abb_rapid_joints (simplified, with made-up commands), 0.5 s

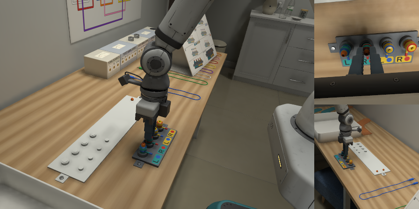R joints -13 36 119 0 26 17, 506 101 51, 0 0 -100, -7 -100 0, 11. Torso joints 439. Base. Camera 375 597 464, 20 -83 -52, -95 -29 10
MoveAbsJ [-12.8,35.7,118.7,-0.1,25.9,16.8], v10, fine, tool0;
g_MoveTo 10.6;
Set_torso [439.0];
Set_base [0.0,0.0,0.0];

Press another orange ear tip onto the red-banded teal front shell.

MoveAbsJ [-12.8,35.9,118.6,-0.1,25.9,16.7], v10, fine, tool0;
g_MoveTo 19.6;
Set_base [0.2,0.0,0.0];
